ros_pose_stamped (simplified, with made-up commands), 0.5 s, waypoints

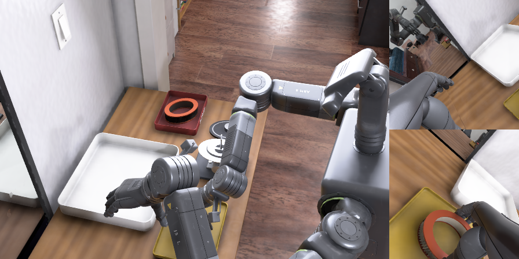R 447 137 38, 0 0 -100, 98 18 0, 92, tips 15 -8 124, 21 99 126, 4 99 126, -13 96 121, -28 94 107. L 474 335 314, 0 0 -100, -100 0 0, 96, tips 15 12 123, 21 -106 124, 4 -106 125, -13 -107 122, -28 -104 102. Base. Camera 94 845 1153, 31 -66 -68, -91 -42 -1
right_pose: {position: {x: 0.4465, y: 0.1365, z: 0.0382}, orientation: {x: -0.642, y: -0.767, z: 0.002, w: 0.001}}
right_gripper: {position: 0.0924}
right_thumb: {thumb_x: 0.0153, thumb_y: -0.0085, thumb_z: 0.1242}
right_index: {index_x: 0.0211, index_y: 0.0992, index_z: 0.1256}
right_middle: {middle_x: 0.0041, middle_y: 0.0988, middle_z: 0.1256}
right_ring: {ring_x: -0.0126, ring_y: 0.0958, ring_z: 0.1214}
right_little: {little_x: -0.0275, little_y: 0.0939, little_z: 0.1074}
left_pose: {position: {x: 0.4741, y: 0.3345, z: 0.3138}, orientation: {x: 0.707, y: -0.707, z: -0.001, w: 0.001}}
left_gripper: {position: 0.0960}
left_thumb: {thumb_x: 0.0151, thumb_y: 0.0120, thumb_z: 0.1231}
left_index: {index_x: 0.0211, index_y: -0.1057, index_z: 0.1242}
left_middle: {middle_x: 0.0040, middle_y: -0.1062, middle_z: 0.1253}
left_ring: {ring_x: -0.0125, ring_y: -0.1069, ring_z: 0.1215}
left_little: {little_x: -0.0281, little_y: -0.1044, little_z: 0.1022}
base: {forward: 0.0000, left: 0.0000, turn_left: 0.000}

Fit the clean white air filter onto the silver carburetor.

right_pose: {position: {x: 0.4471, y: 0.1347, z: 0.0623}, orientation: {x: -0.663, y: -0.749, z: 0.002, w: 0.001}}
right_gripper: {position: 0.0763}
right_thumb: {thumb_x: 0.0154, thumb_y: 0.0050, thumb_z: 0.1271}
right_index: {index_x: 0.0212, index_y: 0.0911, index_z: 0.1266}
right_middle: {middle_x: 0.0041, middle_y: 0.0947, middle_z: 0.1256}
right_ring: {ring_x: -0.0126, ring_y: 0.0913, ring_z: 0.1223}
right_little: {little_x: -0.0276, little_y: 0.0942, little_z: 0.1075}
left_pose: {position: {x: 0.4744, y: 0.3347, z: 0.3136}, orientation: {x: 0.707, y: -0.707, z: -0.001, w: 0.001}}
base: {forward: 0.0001, left: 0.0000, turn_left: 0.000}
